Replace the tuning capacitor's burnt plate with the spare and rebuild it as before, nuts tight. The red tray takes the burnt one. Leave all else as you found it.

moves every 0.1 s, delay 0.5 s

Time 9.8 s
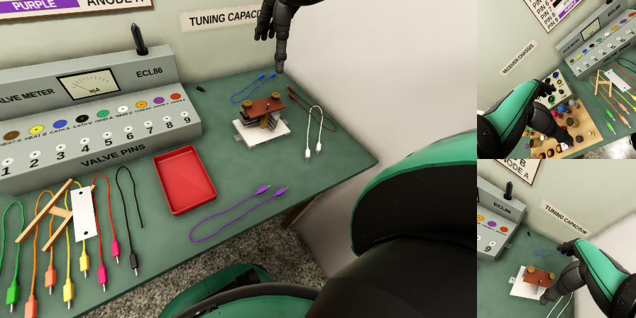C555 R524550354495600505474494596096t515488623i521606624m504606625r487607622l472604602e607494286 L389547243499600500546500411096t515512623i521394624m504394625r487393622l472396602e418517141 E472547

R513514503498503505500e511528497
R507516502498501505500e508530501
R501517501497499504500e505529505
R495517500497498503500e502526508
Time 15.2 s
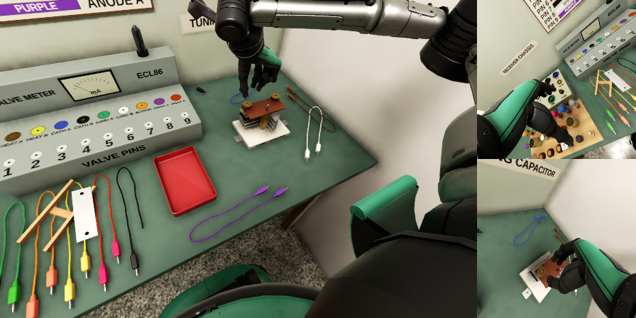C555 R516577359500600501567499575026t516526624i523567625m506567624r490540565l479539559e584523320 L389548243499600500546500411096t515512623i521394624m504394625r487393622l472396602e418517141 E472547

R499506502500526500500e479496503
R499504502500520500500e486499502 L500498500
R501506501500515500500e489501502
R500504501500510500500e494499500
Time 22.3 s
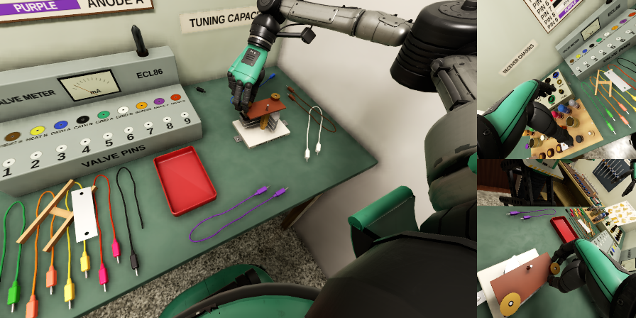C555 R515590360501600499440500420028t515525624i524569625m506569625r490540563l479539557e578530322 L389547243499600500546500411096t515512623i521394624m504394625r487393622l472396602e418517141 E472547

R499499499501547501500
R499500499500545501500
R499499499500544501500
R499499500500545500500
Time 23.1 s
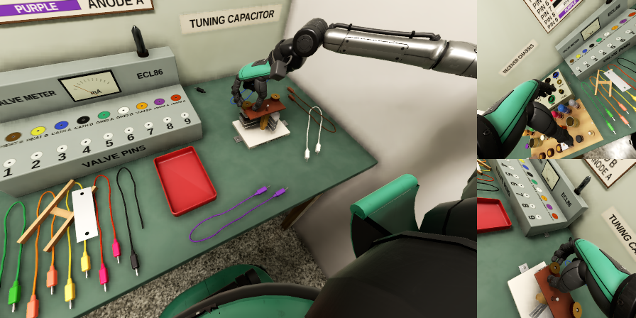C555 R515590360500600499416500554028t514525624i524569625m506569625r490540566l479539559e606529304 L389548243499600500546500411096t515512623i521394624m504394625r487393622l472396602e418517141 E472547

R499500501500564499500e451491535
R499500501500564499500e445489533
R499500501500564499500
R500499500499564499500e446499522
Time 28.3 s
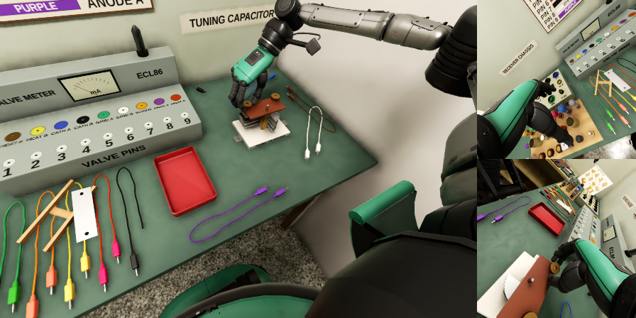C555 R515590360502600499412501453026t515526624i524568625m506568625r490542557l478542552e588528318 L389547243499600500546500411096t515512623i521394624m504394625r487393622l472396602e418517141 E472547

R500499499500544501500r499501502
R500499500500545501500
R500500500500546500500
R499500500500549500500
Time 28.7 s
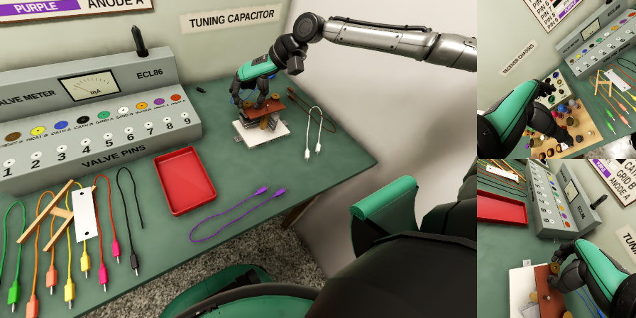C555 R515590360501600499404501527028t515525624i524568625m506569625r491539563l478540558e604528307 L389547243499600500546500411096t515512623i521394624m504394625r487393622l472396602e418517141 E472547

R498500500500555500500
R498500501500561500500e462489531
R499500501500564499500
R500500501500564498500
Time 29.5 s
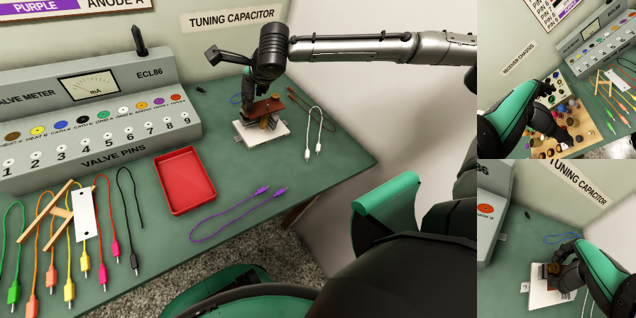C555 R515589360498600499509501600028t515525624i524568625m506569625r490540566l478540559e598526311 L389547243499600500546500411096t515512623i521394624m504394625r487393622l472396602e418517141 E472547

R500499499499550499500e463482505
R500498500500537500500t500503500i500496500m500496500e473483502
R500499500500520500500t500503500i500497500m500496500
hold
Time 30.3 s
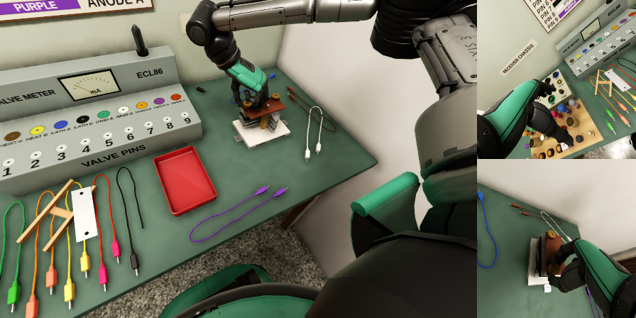C555 R515589360500600501600500498022t515528624i524565625m506565625r490540566l478540559e563519325 L389547243499600500546500411096t515512623i521394624m504394625r487393622l472396602e418517141 E472547

R500500499500473500500m500497499r500500497
R500499499500457500500i499495499r500500497l501500498e523488494
R500499500500447500500t500508498m500497499l501500498
R500499500500441500500m500496499r500500497l500500498
R500500499500438500500t499510497i500494498r500501497l500500498
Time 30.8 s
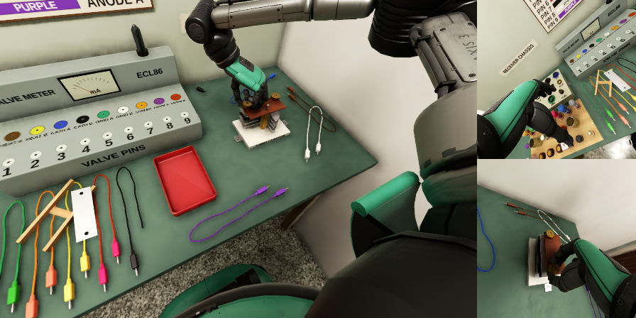C555 R515589360500600500600500496019t515529624i524564625m506564624r490540565l479540558e561518325 L389547243499600500546500411096t515512623i521394624m504394625r487393622l472396602e418517141 E472547

R501499499500437500500t499511497i500493498m500495499l500500498
R501499499500437500500r500501498l500501498
R501500499500438500500r500501498l500501498e556525469
R501500499500439501500 Le500500500
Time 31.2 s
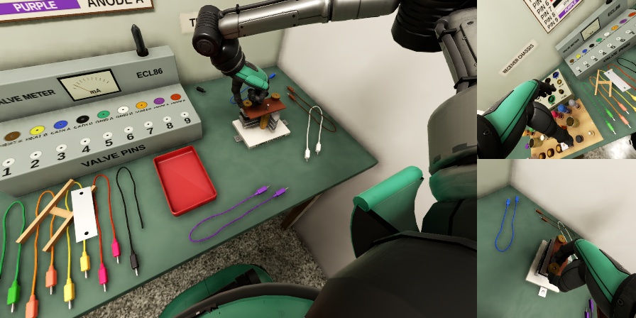C555 R515589360500600500588500547019t516530624i523564625m506564624r490540561l479540555e569515323 L389547243499600500546500411096t515512623i521394624m504394625r487393622l472396602e418517141 E472547

R501500499500444501500
R501499500500450501500m500494498r500501499l500501499
R501500500500454500500
R501500500500456500500
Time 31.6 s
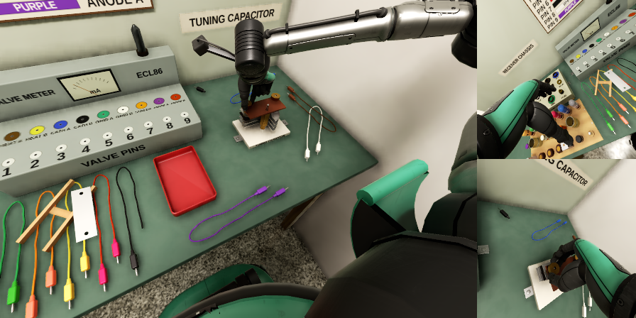C555 R515589360500600499521500598018t515530623i524563625m506564625r490541558l478540553e590518315 L389547243499600500546500411096t515512623i521394624m504394625r487393622l472396602e418517141 E472547

R501500500499457501500
R501500500499457501500
R501500500499455500500e487505512
R501500500500452500500
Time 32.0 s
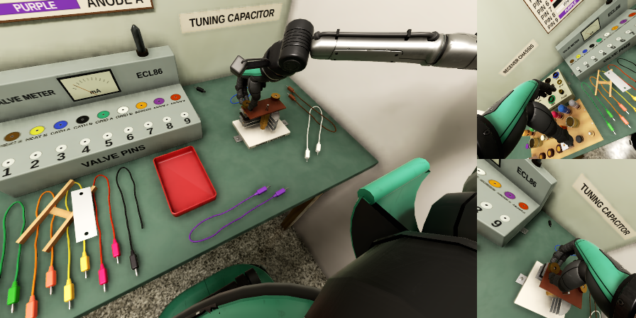C555 R515589360500600500446501584018t514531623i524563625m506564625r490541556l478541551e605525305 L389547243499600500546500411096t515512623i521394624m504394625r487393622l472396602e418517141 E472547

R501500500499448500500
R501500500499443500500t502510497i498493498m500493497r499501500
R500500500500439499500
R500500500500437500500
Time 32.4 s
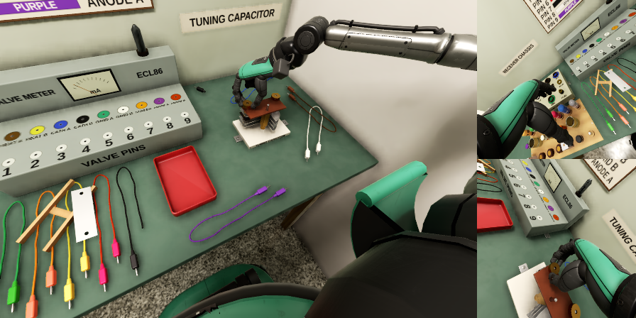C555 R515589360500600500408500538018t514531623i524563625m506564625r490542556l478542551e606526304 L389547243499600500546500411096t515512623i521394624m504394625r487393622l472396602e418517141 E472547

R500500500500437500500e443501526
R500500500500438499500e443496520
R500499500500442499500t500506499i500496499m500497499
R501500500500451499500t500501500i500499500m500499500e461497509
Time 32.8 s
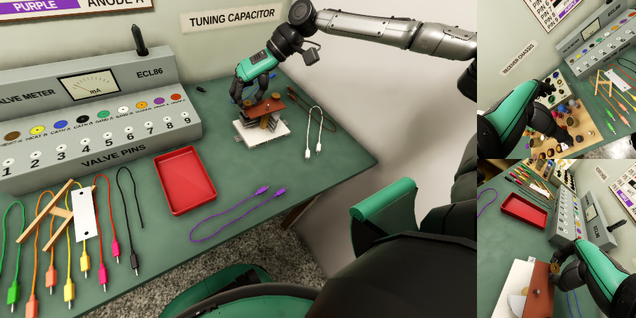C555 R515589360500600499405500469018t514531623i524563625m506564625r490542556l478542551e596528313 L389547243499600500546500411096t515512623i521394624m504394625r487393622l472396602e418517141 E472547

R501500500500471499500t500499500i500501500m500501500
R501500500500502499500t500499500i500502500m500502500
R501500500500531500500t500498500i500503500m500503500
R502500500500550500500e539500491
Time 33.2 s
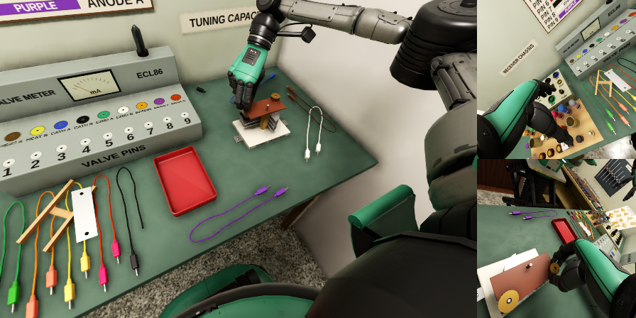C555 R515589360500600500462500407018t515530624i524563625m506563624r489543556l478542551e574529323 L389547243499600500546500411096t515512623i521394624m504394625r487393622l472396602e418517141 E472547

R502499499500558500500m500502500
R501499499500562501500e556496479
R500499499501564501500
R500498499501565501500
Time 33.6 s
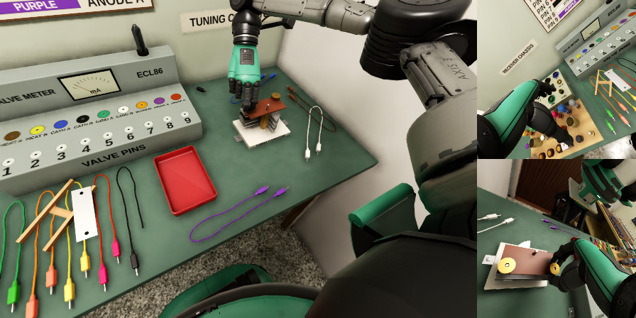C555 R515589360501600500502500400021t515528624i524564625m506565625r489543556l478542551e565528326 L389547243499600500546500411096t515512623i521394624m504394625r487393622l472396602e418517141 E472547

R500499499500562501500
R500498499500556502500i500501500r500499502l500499501
R499499500501551502500
R499498500501547501500l500500501
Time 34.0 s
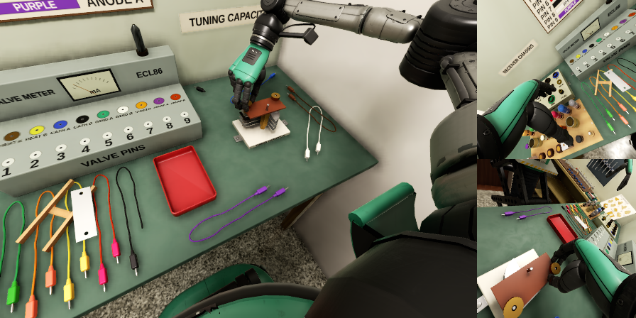C555 R515589360502600499434501425025t515527624i524567625m506568625r489543556l478542551e582528320 L389547243499600500546500411096t515512623i521394624m504394625r487393622l472396602e418517141 E472547

R499499499501545501500e513498488
R499499499500544501500r500500501l501500501
R499499499500545501500t500499500r500500502l501499502
R500500500500546500500i500501500m500501500l501499504
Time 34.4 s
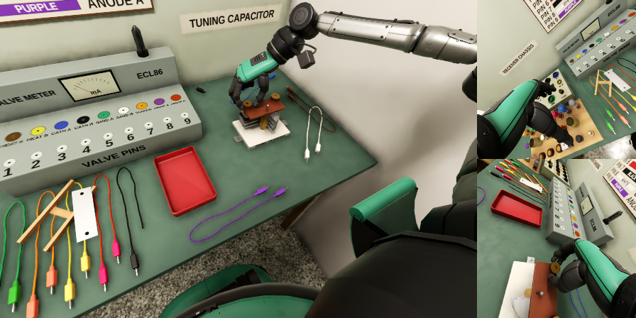C555 R515590360502600499400502499026t515527624i524567625m506568625r490543556l478541551e601528309 L389548243499600500546500411096t515512623i521394624m504394625r487393622l472396602e418517141 E472547

R499500500501549500500r500500502l500500503
R499500500500555500500r500500502l500500502
R499499501500561500500r500500502l500500502
R499500501500563499500t500499500r500500502e452486534
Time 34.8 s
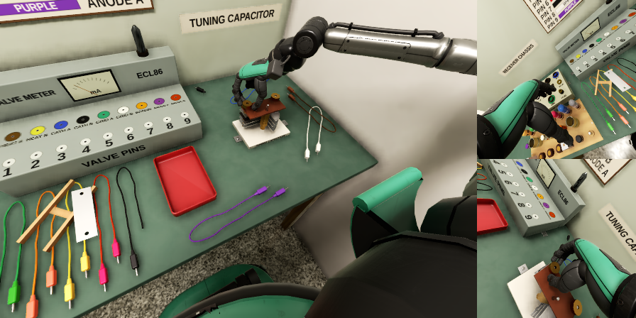C555 R515589360500600499419501559026t515527624i524568625m506568625r490542558l478541552e607528303 L389547243499600500546500411096t515512623i521394624m504394625r487393622l472396602e418517141 E472547

R499500501500564499500r500500502
R499499501500564499500r500500502l501500501
R499500500499564499500r500500502l501500501e445501523
R500500499499562499500e450500517
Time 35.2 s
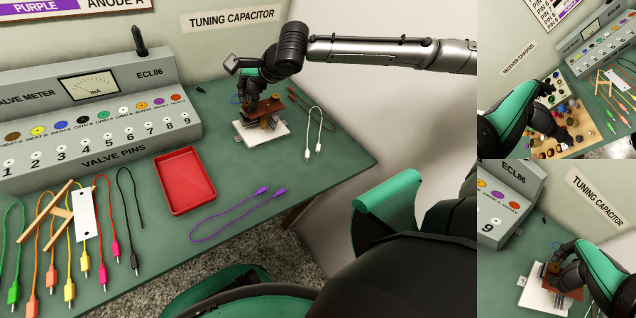C555 R515589360499600499475501597028t515526624i524569625m506569625r490542561l478540556e602526308 L389547243499600500546500411096t515512623i521394624m504394625r487393622l472396602e418517141 E472547

R500500499499559499500t500503500i500496500m500497500r500499502l501499502e454490511
R499500499499551499500i500495500m500496500e461485506
R499499500499539500500t500504500i500495500e471483502
R500499500499521500500t500503500m500496500
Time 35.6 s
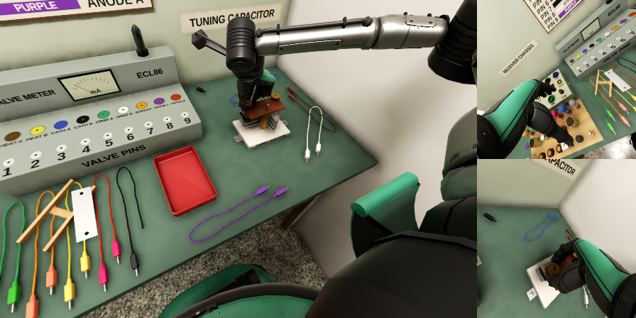C555 R515589360498600501558500581028t515525624i524569625m506569625r490542563l478540557e583523320 L389547243499600500546500411096t515512623i521394624m504394625r487393622l472396602e418517141 E472547

R500499500t500503501i499500500
R500500499500501500500t500502499i499497499m500499499l500500499
Rt501508498i499495499m500498499r500500497l500500498
R500500500t501512496i499493498m500495498l501500497
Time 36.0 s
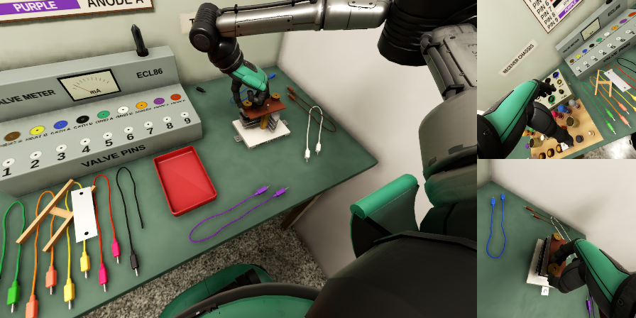C555 R515589360500600501599500515024t515527624i524566625m506566625r490541566l479539559e565520325 L389547243499600500546500411096t515512623i521394624m504394625r487393622l472396602e418517141 E472547

Rt501507498i499495499m500497499r500500497
R500499500500489500500t501508498i499494498m500496499r500500497l501501497
R500499500500474500500
R500499499500458500500r500500497l500500498e521490495
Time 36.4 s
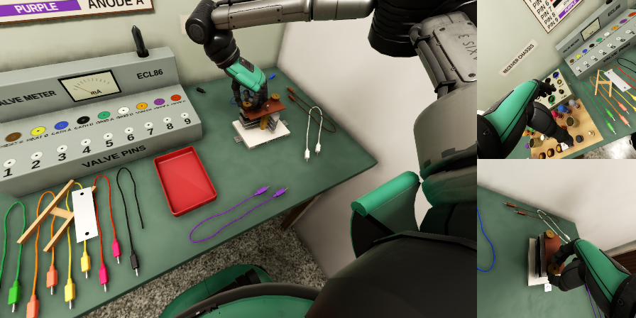C555 R515589360500600500600500496021t515528625i524564625m506564625r490541566l479539560e561518325 L389548243499600500546500411096t515512623i521394624m504394625r487393622l472396602e418517141 E472547

R500499500500448500500t500509498r500501497l500500498
R500499499500441500500t500510497i499493498m499496498l500500498e538491488
R500500499500438500500t500512497m499495498r500501497l500501498
R500500499500437500500l500501498e557510480
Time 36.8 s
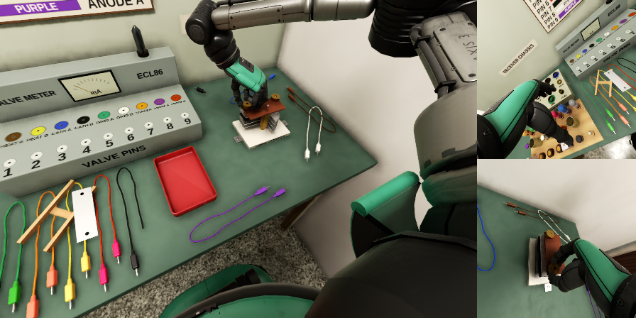C555 R515590360500600500600500500019t515530624i523564625m507564625r490541562l479539556e562518325 L389548243499600500546500411096t515512623i521394624m504394625r487393622l472396602e418517141 E472547

R500500499500437500500r500501498e560522476
R501499499500438500500i499492498l500501499
R501499499500439500500r500501499l500501499
R501499499500444501500
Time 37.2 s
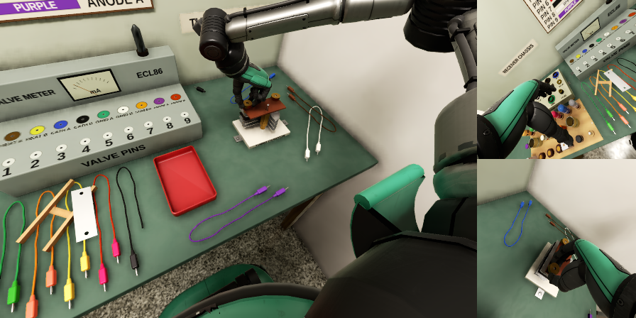C555 R515589360500600500578500563018t515529624i523563625m506563625r490541559l479540554e573514322 L389547243499600500546500411096t515512623i521394624m504394625r487393622l472396602e418517141 E472547

R501499500500450501500
R501500500500454501500
R501500500500456501500
R501499500499457501500
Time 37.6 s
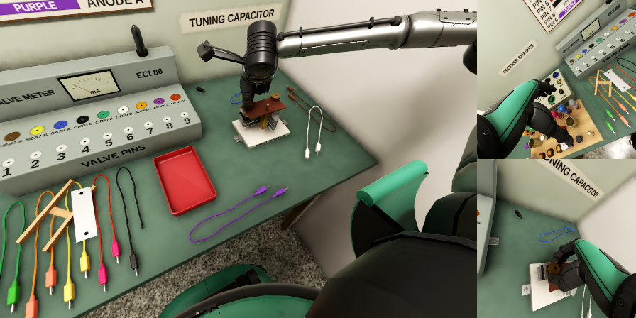C555 R515589360500600499502501600018t515530624i524564625m506563625r490542557l478541552e595520312 L389547243499600500546500411096t515512623i521394624m504394625r487393622l472396602e418517141 E472547

R501499500499458500500
R501500500500456500500
R501500500500454500500e483508516
R501500500499450500500
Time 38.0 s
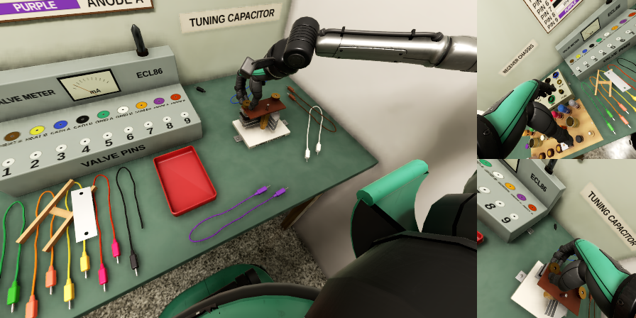C555 R515589360501600500435501576018t515531624i524564625m506564625r490543556l478542551e606526304 L389547243499600500546500411096t515512623i521394624m504394625r487393622l472396602e418517141 E472547

R501500500499444500500
R500500500500439500500
R500500500500437500500
R500500500500437500500
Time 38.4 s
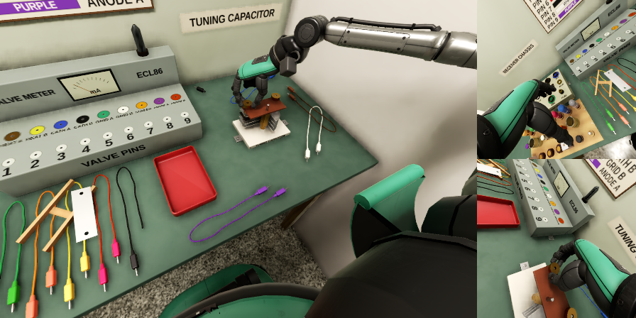C555 R515589360501600500403501526018t515531624i524564626m506564625r490543556l478542551e605526305 L389547243499600500546500411096t515512623i521394624m504394625r487393622l472396602e418517141 E472547

R500500500500437499500e442497522
R500500499500441499500t500507498i499495499m500496499
R500499500500449499500t500502500i500499500m500499500e458494509
R501500499500466499500t499500500i500501500m500501500
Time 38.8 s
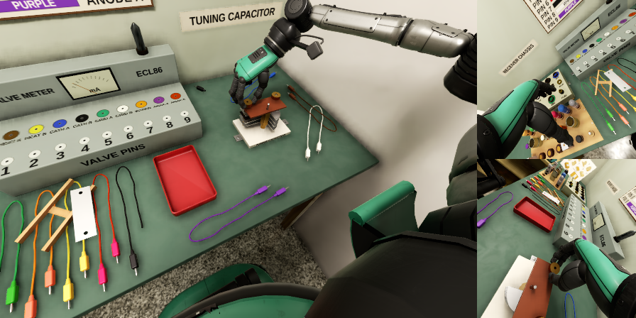C555 R515588360500600500412500453018t515531624i524563626m506564625r490543556l478542551e592529315 L389547243499600500546500411096t515512623i521394624m504394625r487393622l472396602e418517140 E472547

R501500500501496499500t500499500i500502500m500503500
R501501500501525499500i500502500m500503500
R501500500500546500500t500499499i500503500m500503500e535500492
R502499500500557500500t500498500i500503500
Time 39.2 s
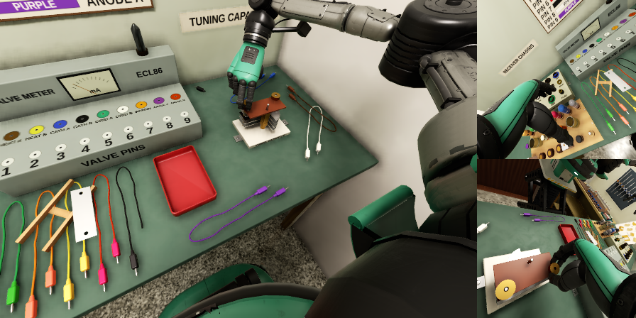C555 R515589360500600500478500402018t515530624i524563626m505563625r490543556l478542551e571529324 L389547243499600500546500411096t515512623i521394624m504394625r487393622l472396602e418517141 E472547

R502499500500562500500t500498500
R501499499500564500500i500502500m500501500r500498502l500499501e557497474
R501499499500564501500r500498506l501498505
R501498499501562501500m501501500r500500505l500499504
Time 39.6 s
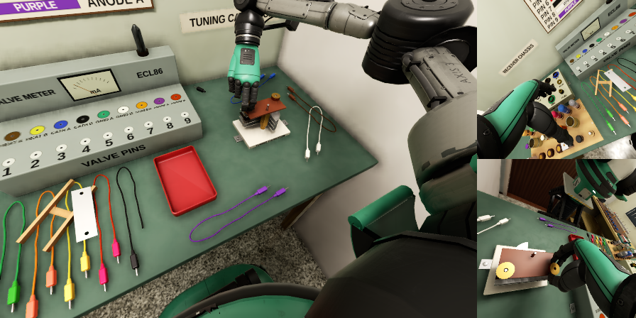C555 R515589360500600500491500400022t515527624i524565626m505566625r490543556l478542551e568529325 L389547243499600500546500411096t515512623i521394624m504394625r487393622l472396602e418517141 E472547

R500500499501557501500r500499503l501498504
R499498499501553502500r500500502l501498503
R499499499501549502500r500500502l501499503
R500499499501545501500r500500502l500500503
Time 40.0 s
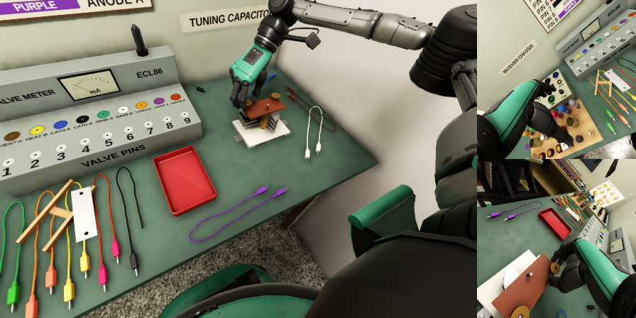C555 R515589360502600499422501438027t514526624i524568626m505567625r490542556l478542551e587529318 L389547243499600500546500411096t515512623i521394624m504394625r487393622l472396602e418517141 E472547

R499499499500544501500r500500502l500500501
R499499500500545501500r500500502l500500501
R499499500500546500500e495494506
R499499500500548500500r500500502
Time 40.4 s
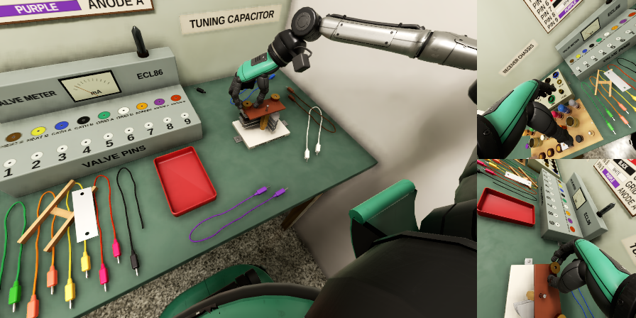C555 R515590360501600499401501513028t514525624i524569626m506569625r490541562l479539556e603529307 L389548243499600500546500411096t515512623i521394624m504394625r487393622l472396602e418517141 E472547

R499499501500553500500r500499501e479496520
R500500501500559499500
R499501501500563499500
R499500501500564499500e446491534
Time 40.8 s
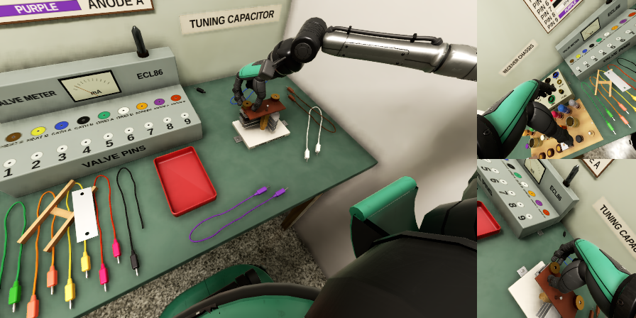C555 R515589360500600499428501569028t514525624i524569626m506569625r490541564l479538559e607530303 L389548243499600500546500411096t515512623i521394624m504394625r487393622l472396602e418517141 E472547

R499500500500564499500
R500499500500564499500e444495524
R499500499499563499500e448497518
R499500499499560499500t501502500i500496499m500498500e452487512
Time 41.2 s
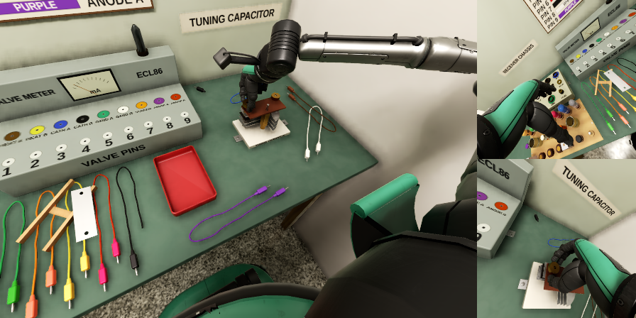C555 R515589360499600499491501600028t514525624i524569626m506569625r490540566l479539559e600527310 L389547243499600500546500411096t515512623i521394624m504394625r487393622l472396602e418517141 E472547

R499501499499552499500t501504500i500494499m500496500e459482507
R500499501499542499500i500495500m500496500e468481503
R500498500499525500500t500504500m500496500
R500498500500510500500i499500500m500500499
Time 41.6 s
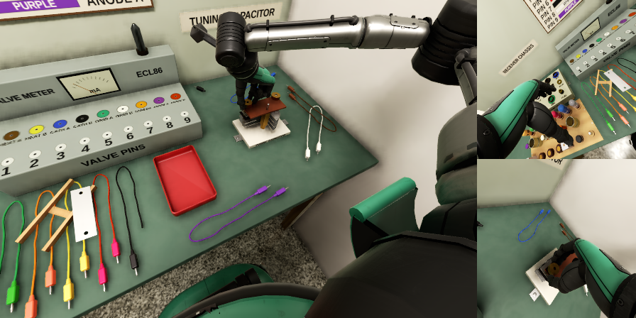C555 R515589360499600501571500570028t514525624i524569626m506569625r490540566l479539559e580525321 L389547243499600500546500411096t515512623i521394624m504394625r487393622l472396602e418517141 E472547

Rt501507498i499497499m500497499r500500498l500501498
Rt501511497i499495498m499495498r500500497l501500497
Rl501501497
R500499500500492500500t501512497i499493498m500494498r500500497l501501497
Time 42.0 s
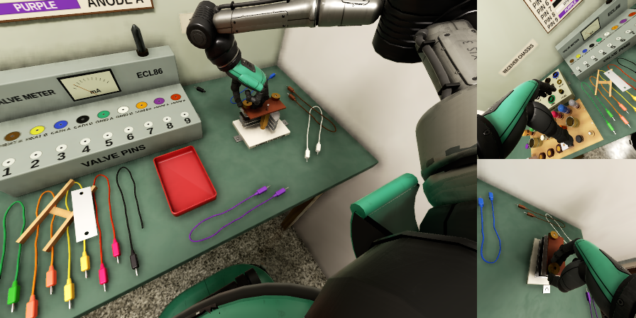C555 R515589360500600500600500505022t515528624i524564625m506565625r490540566l479539559e563519325 L389547243499600500546500411096t515512623i521394624m504394625r487393622l472396602e418517141 E472547

R500499499500478500500r500500497
R501499499500462501500l500500498e521490495
R501499499500449500500r500500497l500500498
R500499500500442500500e539490490
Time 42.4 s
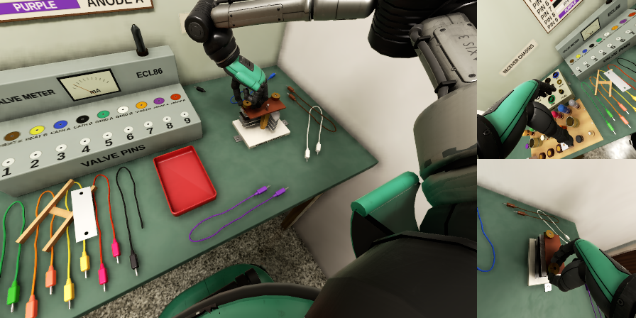C555 R515589360500600500600500496019t515530624i523564625m506564625r490540564l479539557e561519325 L389547243499600500546500411096t515512623i521394624m504394625r487393622l472396602e418517141 E472547

R500499500500438500500
R500499499500437500500t499512496r499501498l500501498
R501500499500437500500
R500499499500438500500
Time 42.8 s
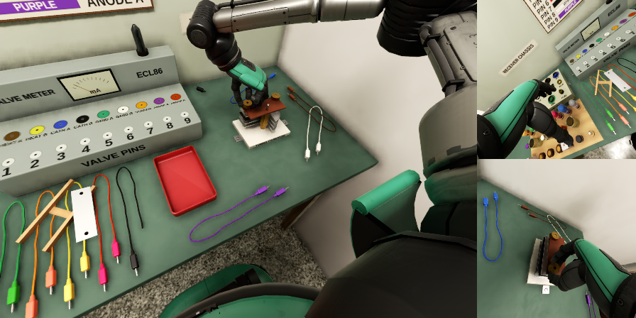C555 R515589360500600500597500523018t516530624i523564625m506563624r491540561l479540554e565517324 L389547243499600500546500411096t515512623i521394624m504394625r487393622l472396602e418517141 E472547

R501499499500439500500r500501499l500501499
R501499499501442501500
R501499500500448501500
R501499500500453501500t500511497r500502499
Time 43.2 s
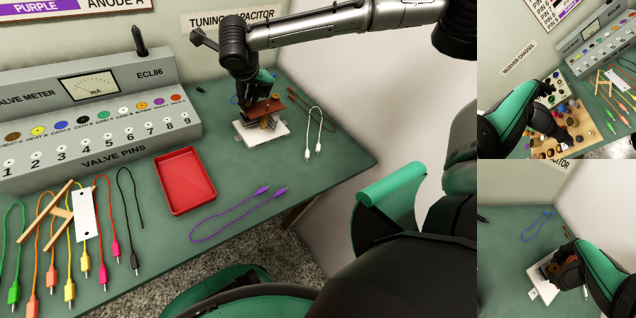C555 R515589360500600500548500588018t516530624i523564625m506563625r490540558l479540552e583516319 L389547243499600500546500411096t515512623i521394624m504394625r487393622l472396602e418517141 E472547

R501499500500456501500
R501499500500457501500
R501499500499458500500
R501499500499456500500e489504511
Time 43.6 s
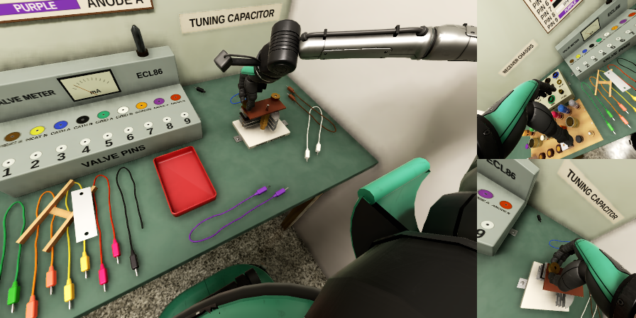C555 R515589360501600499466501594018t515531624i523564625m506564625r490541557l478542551e602523307 L389547243499600500546500411096t515512623i521394624m504394625r487393622l472396602e418517141 E472547

R501499500499453500500
R501500500499449500500e475507522
R500499500500444500500
R500500500499439500500
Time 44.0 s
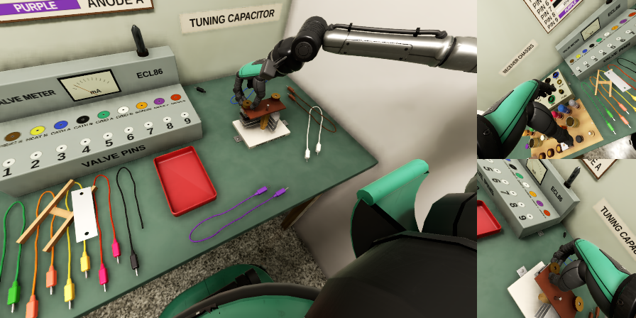C555 R515589360500600500417500556018t515531624i523564625m506564625r490543556l478542551e607526303 L389547243499600500546500411096t515512623i521394624m504394625r487393622l472396602e418517141 E472547

R500500500499437500500e447501531
R500500500500436500500t501508498
R500499499500437500500t501507499i500495499m500495499e444498522
R500500499500440499500t500505499i500496499m500497499
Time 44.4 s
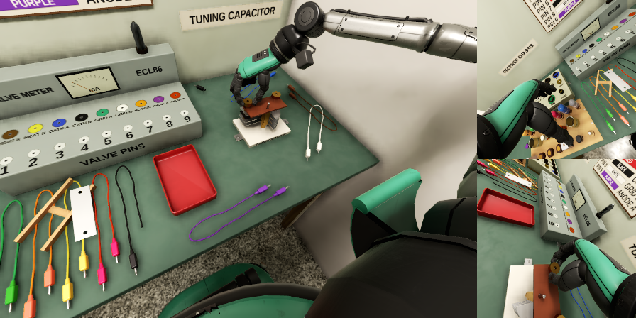C555 R515588360501600500400501495018t515531624i524564625m506564625r490543556l478542551e601527309 L389546243499600500546500411096t515512623i521394624m504394625r487393622l472396602e418517140 E472547

R500499500500449499500t500502500i500499500m500499500e457495510
R500500500500463499500t500501499i500501500m500501500
R501499500500493499500t500500499i499502500m500502500
R501500499500523499500t499499500i499503500m500503500
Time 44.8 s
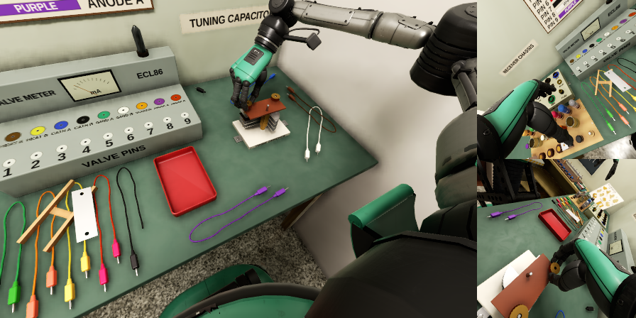C555 R515589360500600500439499421018t515531624i523564625m506564625r490543556l478542551e581529321 L389548243499600500546500411096t515512623i521394624m504394625r487393622l472396602e418517141 E472547

R502500500500546500500t499498500i500503500m500503500e535500493
R501500500500556500500
R501499499500562501500
R501498499501563501500i500501500r500499502l500499501e558497475
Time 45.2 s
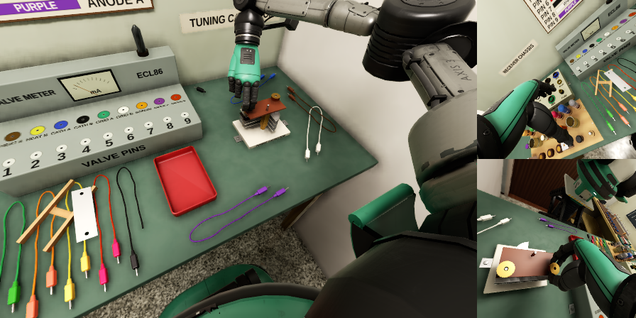C555 R515589361500600500505500400020t515529624i524564625m506564625r490543556l478542551e565528326 L389547243499600500546500411096t515512623i521394624m504394625r487393622l472396602e418517141 E472547

R501498499501564501500t501499500m500501500r500497503l500498505
R500498499500563501500i500501500r500498506
R499499499500558502500
R499499499501553502500l501499502
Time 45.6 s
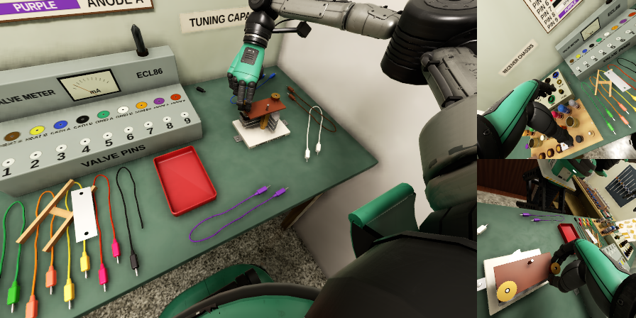C555 R515589360501600500457500410025t514527624i524567625m506568625r490543556l478542551e575528323 L389547243499600500546500411096t515512623i521394624m504394625r487393622l472396602e418517141 E472547

R499499499501549502500r500500502l501500502
R499498499501546501500t500499500r500500502
R499499499500544501500r500500502l500500502e509497492
R499499499500545501500r500500502
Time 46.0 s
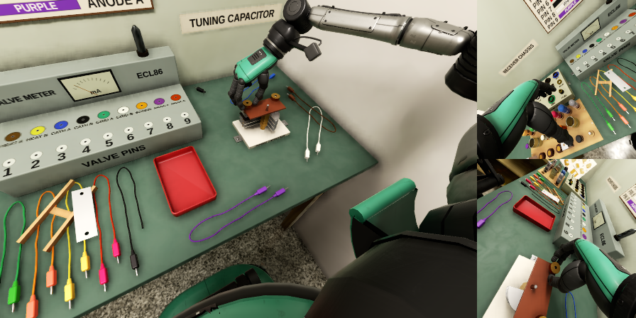C555 R515589360502600499403502474027t515526624i524568625m506569625r490541559l478540554e596527313 L389547243499600500546500411096t515512623i521394624m504394625r487393622l472396602e418517141 E472547

R499499500500546500500r500500502l500500502
R499499500500547500500
R499500501500553500500
R499500501500559500500
